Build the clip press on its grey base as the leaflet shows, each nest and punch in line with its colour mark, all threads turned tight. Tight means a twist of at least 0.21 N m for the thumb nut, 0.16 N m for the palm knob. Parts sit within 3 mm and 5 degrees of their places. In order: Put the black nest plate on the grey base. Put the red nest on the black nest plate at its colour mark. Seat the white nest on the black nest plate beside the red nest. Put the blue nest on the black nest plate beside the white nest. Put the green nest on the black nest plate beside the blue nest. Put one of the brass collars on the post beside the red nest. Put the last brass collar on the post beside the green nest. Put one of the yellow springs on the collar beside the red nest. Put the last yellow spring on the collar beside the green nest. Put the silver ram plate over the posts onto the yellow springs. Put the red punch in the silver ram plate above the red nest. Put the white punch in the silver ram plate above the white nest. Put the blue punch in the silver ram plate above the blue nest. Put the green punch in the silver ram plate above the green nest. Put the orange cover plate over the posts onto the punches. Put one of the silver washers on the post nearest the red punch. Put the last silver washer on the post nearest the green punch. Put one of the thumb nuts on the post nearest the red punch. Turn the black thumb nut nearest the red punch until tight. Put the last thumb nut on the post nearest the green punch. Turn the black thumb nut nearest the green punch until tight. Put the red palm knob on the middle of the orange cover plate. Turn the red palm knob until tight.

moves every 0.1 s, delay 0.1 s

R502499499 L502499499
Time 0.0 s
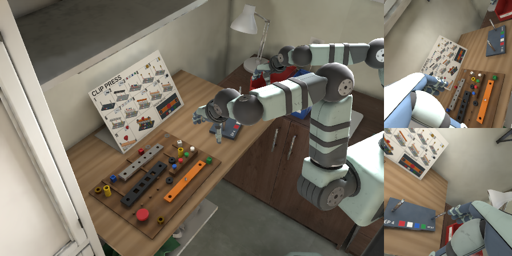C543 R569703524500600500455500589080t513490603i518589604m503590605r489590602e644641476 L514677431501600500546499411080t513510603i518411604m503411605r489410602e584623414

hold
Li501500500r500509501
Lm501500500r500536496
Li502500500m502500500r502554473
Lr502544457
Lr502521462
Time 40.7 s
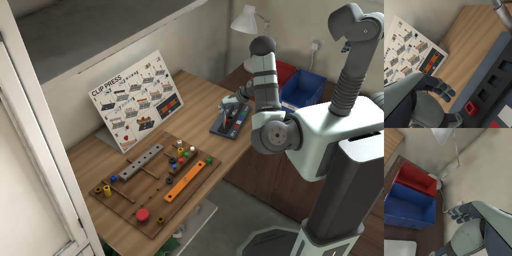C543 R670698565500600500471500596080t513490603i518589604m503590605r489590602e723661498 L541753541492599490588502452027t512481604i520441605m505441606r492466555e559651499

L495454496500502500500
L489463493501504500500
L479481486501508499500
L469497480501512498500
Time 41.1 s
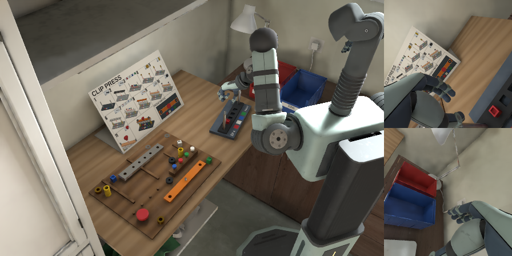C543 R670698565500600500471500596080t513490603i518589604m503590605r489590602e723661499 L537735538492599491585502447027t512481604i520441605m505441606r492466555e554636486

L461509475501515498500
L457515473502516498500
L455518472502516498500
L455518471502517498500
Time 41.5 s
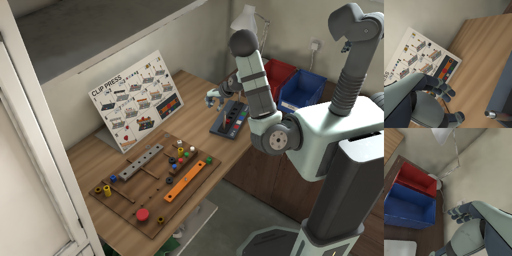C543 R670698565500600500471500596080t513490603i518589604m503590605r489590602e723661499 L522740530494600494573501431027t512481604i520441605m505441606r492466555e539635479

L456518471502517498500
L456518471502517497500e434525443
L456518471501516497500e441532437
L457519472501516498500e455534439
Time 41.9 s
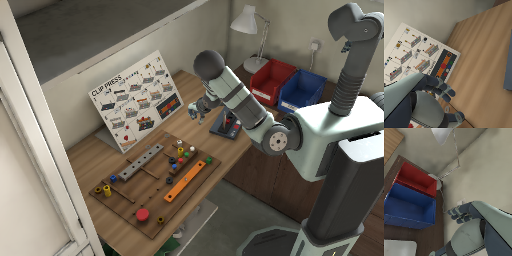C543 R670698565500600500471500596080t513490603i518589604m503590605r489590602e724661498 L504748518497600499554500416027t512481604i520441605m505441606r492466555e513641460

L461521475501516498500e471530454
L467522479501514498500e484521474
L478523485500510499500e491513497
L488524491500506500500e493512509
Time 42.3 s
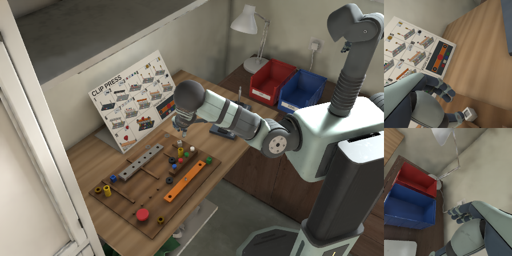C543 R670698564500600500471500596080t513490603i518589604m503590605r489590602e723661499 L489757509501600501536500407027t512481604i520441605m505441606r492466555e499653441

L496519496e494511510
L499513498
hold
hold
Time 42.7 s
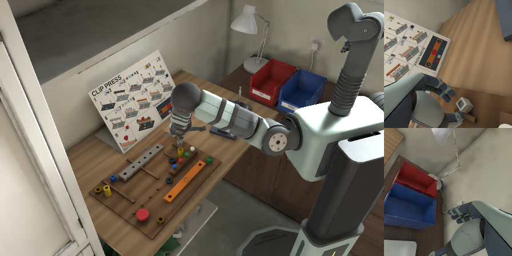C543 R670698565500600500471500596080t513490603i518589604m503590605r489590602e723661499 L487764508501600500532500405027t512481604i520441605m505441606r492466555e496657444

hold
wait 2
L500500499
L500500499
L501500500
